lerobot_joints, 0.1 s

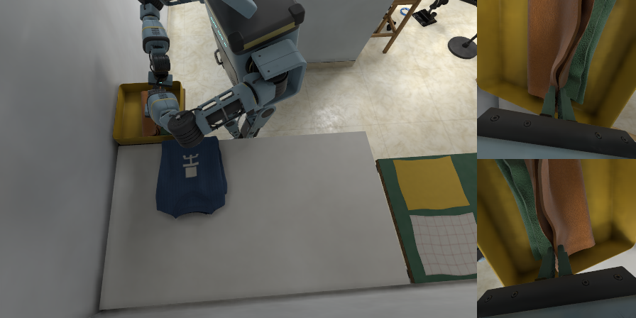R joints 82 38 -105 115 48 -78 16, 401 -166 87, 29 -9 -95, 90 -30 31, 7. L joints 93 12 -115 91 -116 57 -18, 462 4 87, 28 -10 -95, -90 31 -30, 7. Torso joints 510. Base. Camera 328 693 1114, -14 -32 -94, -92 39 1
{"right_j1.pos": 82.1, "right_j2.pos": 37.7, "right_j3.pos": -104.8, "right_j4.pos": 115.3, "right_j5.pos": 48.2, "right_j6.pos": -77.8, "right_j7.pos": 15.8, "right_grip.pos": 7, "left_j1.pos": 93.1, "left_j2.pos": 11.7, "left_j3.pos": -115.2, "left_j4.pos": 91.1, "left_j5.pos": -115.6, "left_j6.pos": 57.1, "left_j7.pos": -17.6, "left_grip.pos": 6, "t1.pos": 510.4, "forward.pos": 0.0, "left.pos": 0.0, "turn_left.pos": 0.0}

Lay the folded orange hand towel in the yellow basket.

{"right_j1.pos": 80.5, "right_j2.pos": 37.3, "right_j3.pos": -105.0, "right_j4.pos": 114.1, "right_j5.pos": 49.5, "right_j6.pos": -76.4, "right_j7.pos": 15.2, "right_grip.pos": 6, "left_j1.pos": 92.3, "left_j2.pos": 11.1, "left_j3.pos": -116.6, "left_j4.pos": 90.4, "left_j5.pos": -114.0, "left_j6.pos": 56.5, "left_j7.pos": -18.2, "left_grip.pos": 4, "t1.pos": 511.0, "forward.pos": -0.1, "left.pos": 0.0, "turn_left.pos": 0.0}
